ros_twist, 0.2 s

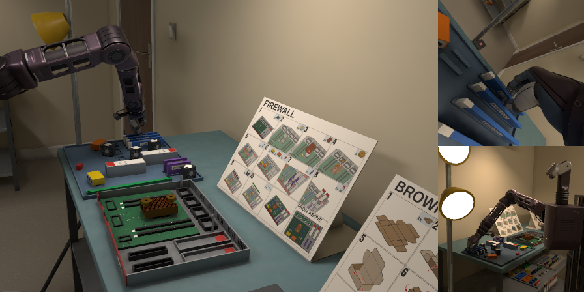R 540 -280 35, 24 -20 -95, 64 77 0, 11, tips 13 28 104, 20 51 105, 5 52 105, -8 34 55, -18 33 50. Base. Camera -722 -1159 554, 86 38 -34, 41 -91 4

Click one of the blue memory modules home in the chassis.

twist: {linear: {x: 0.000, y: 0.000, z: 0.000}, angular: {x: 0.00, y: 0.00, z: 0.00}}
gripper: {position: 0.007}
thumb: {thumb_x: 0.000, thumb_y: 0.021, thumb_z: 0.005}
index: {index_x: 0.000, index_y: -0.016, index_z: 0.005}
middle: {middle_x: 0.000, middle_y: -0.026, middle_z: 0.001}
ring: {ring_x: 0.000, ring_y: 0.000, ring_z: 0.000}
little: {little_x: 0.000, little_y: 0.000, little_z: 0.000}
cmd_vel: {linear: {x: 0.000, y: 0.000}, angular: {z: 0.00}}
